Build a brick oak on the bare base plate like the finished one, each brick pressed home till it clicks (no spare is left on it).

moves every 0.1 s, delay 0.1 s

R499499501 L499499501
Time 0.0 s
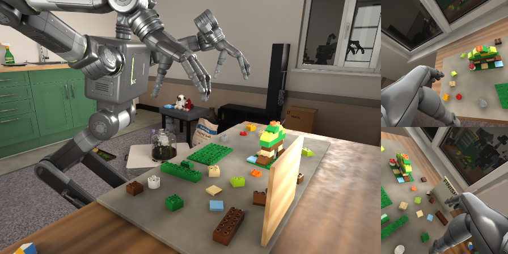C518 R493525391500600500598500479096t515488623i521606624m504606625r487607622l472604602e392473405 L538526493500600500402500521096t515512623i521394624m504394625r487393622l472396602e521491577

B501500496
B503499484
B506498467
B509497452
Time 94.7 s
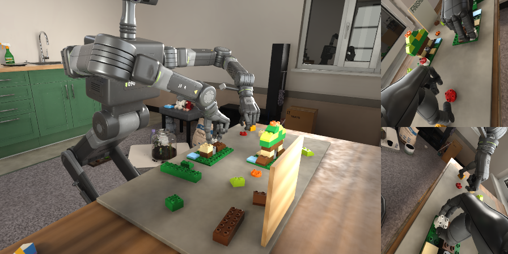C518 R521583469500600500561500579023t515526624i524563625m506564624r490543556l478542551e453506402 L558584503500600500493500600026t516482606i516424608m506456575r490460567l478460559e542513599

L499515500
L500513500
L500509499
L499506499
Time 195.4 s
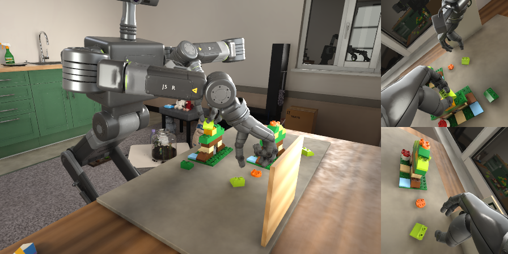C518 R540570397501600500598499518042t514518624i524575625m506575625r490540566l478539559e440512394 L512557440500600501416499555016t517469623i522446622m505431627r490457556l478458551e542503515

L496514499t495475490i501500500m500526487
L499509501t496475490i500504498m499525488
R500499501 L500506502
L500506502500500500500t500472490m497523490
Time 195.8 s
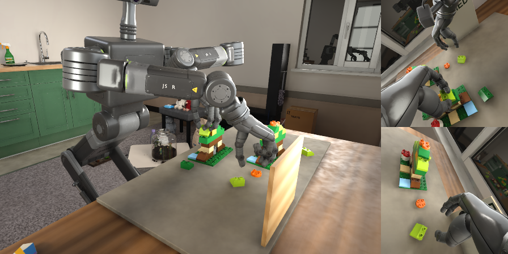C518 R540570397501600500598499518042t514518624i524575625m506575625r490540566l478539559e440512394 L511560440500600500416500555016t512472624i522450621m508432625r490457556l478458551e541506514

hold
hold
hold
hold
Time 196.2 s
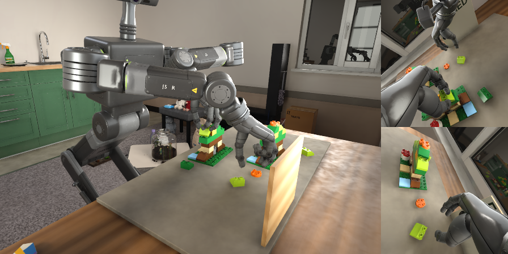C518 R540570397500600500598499518042t514518624i524575625m506575625r490540566l478539559e440512394 L510560439501600499416501555016t511472623i522450620m504432625r490457556l478458551e541506513

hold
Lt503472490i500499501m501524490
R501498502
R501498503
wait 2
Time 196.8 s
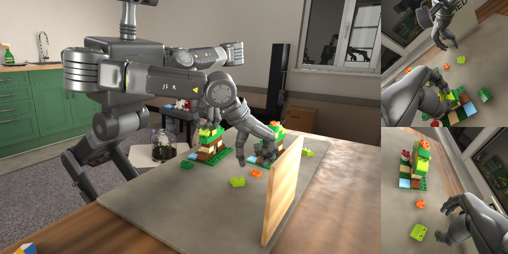C518 R541570397501600500598499518042t514518624i524575625m506575625r490540566l478539559e440512394 L510560439501600499416501555016t512472623i522449621m505432625r490457556l478458551e541506513

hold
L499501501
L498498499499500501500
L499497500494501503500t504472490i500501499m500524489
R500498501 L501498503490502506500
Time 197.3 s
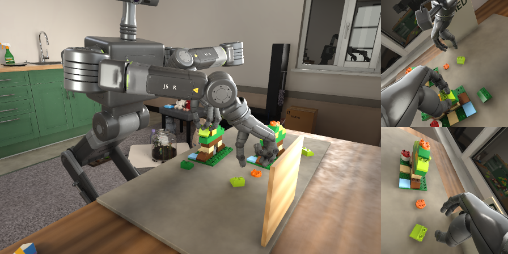C518 R541570397500600500598500518042t514518624i524575625m506575625r490540566l478539559e440512394 L510560439499600497417501555015t514471624i522450621m504431626r490457556l478458551e542506514

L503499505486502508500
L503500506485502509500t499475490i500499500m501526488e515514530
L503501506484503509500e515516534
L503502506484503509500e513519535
